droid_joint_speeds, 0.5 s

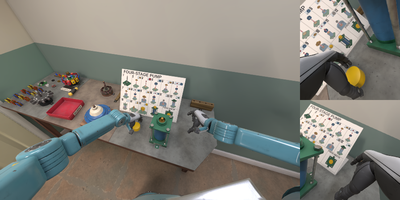R joints 3 65 -37 122 0 -48 95, 417 -300 142, 27 26 -93, 92 -34 17, 62, tips 15 -5 124, 15 99 125, 6 43 74. L joints 53 8 -81 53 51 -33 8, 527 -6 29, 0 0 -100, -72 70 0, 75, tips 15 -2 124, 24 -92 125, 6 -92 125. Torso joints 425. Base. Camera 113 -16 683, 68 -14 -72, -20 -98 0

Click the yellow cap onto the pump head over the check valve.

[0.00, 0.00, 0.00, 0.00, 0.00, 0.00, 0.00, 0.35, 0.000, 0.000, 0.000, 0.000, 0.000, 0.000, 0.000, 0.000, 0.000, 0.00, 0.00, 0.00, 0.00, 0.00, 0.00, 0.00, 0.38, 0.000, -0.018, 0.000, 0.000, 0.021, 0.000, 0.000, 0.017, 0.000, 0.000, 0.000, 0.000, 0.000]
